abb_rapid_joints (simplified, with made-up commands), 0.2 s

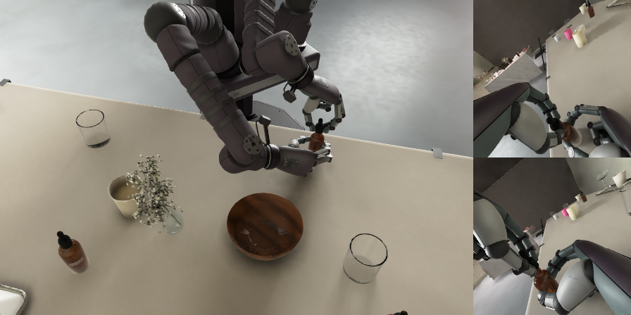R joints 35 44 27 87 45 57 -44, 582 -136 43, -35 87 -36, 92 38 1, 28, tips 18 18 140, 23 61 141, 7 60 141, -9 37 57, -23 36 52. L joints -70 65 -37 73 -21 75 108, 579 -133 102, 3 6 -100, -53 -85 -7, 16, tips 15 -25 140, 23 -56 140, 6 -57 140, -9 -36 58, -23 -35 52. Torso joints 344. Camera 1112 -700 791, -59 35 -73, 51 86 -1
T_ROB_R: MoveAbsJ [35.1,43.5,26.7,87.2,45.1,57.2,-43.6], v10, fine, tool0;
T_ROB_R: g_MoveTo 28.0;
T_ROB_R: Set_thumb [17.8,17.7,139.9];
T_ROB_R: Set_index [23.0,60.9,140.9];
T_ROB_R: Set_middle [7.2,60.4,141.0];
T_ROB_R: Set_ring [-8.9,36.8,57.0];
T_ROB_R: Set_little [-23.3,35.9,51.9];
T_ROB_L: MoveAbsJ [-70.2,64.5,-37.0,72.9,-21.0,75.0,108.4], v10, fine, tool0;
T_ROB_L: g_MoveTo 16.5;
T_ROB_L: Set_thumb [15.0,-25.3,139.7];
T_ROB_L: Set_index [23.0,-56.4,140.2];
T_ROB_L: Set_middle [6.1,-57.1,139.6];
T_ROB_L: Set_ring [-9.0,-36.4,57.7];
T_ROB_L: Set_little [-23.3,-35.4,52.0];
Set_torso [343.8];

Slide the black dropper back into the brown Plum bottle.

T_ROB_R: MoveAbsJ [35.1,43.6,26.5,87.3,44.9,57.1,-43.5], v20, fine, tool0;
T_ROB_R: g_MoveTo 13.2;
T_ROB_R: Set_thumb [20.2,60.5,125.7];
T_ROB_R: Set_index [20.0,39.9,132.5];
T_ROB_R: Set_middle [5.7,39.3,130.4];
T_ROB_L: MoveAbsJ [-68.9,63.2,-35.9,73.5,-19.4,73.6,107.5], v30, fine, tool0;
T_ROB_L: g_MoveTo 1.4;
T_ROB_L: Set_thumb [15.0,-36.3,137.7];
T_ROB_L: Set_index [22.5,-50.1,137.7];
T_ROB_L: Set_middle [6.1,-53.1,138.6];
T_ROB_L: Set_ring [-9.0,-36.5,57.7];
T_ROB_L: Set_little [-23.4,-35.4,52.0];
